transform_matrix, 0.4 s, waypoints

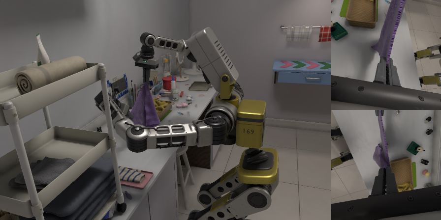R 464 -64 1089, 14 -1 -99, 99 -1 14, 4. L 499 77 943, -19 -71 -68, -98 22 5, 3. Base. Camera -159 1219 1492, 35 -86 -37, -93 -36 -6
right matrix: 0.014 0.991 0.135 0.464 1.000 -0.012 -0.011 -0.064 -0.009 0.135 -0.991 1.089; gripper: 0.004
left matrix: -0.112 -0.975 -0.192 0.499 -0.674 0.216 -0.707 0.077 0.731 0.050 -0.681 0.943; gripper: 0.003
base: 0.000 0.000 0.000

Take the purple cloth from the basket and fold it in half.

right matrix: 0.016 0.996 0.090 0.456 1.000 -0.015 -0.008 -0.065 -0.007 0.090 -0.996 1.065; gripper: 0.006
left matrix: -0.102 -0.988 -0.119 0.480 -0.856 0.148 -0.495 0.115 0.506 0.051 -0.861 0.970; gripper: 0.000
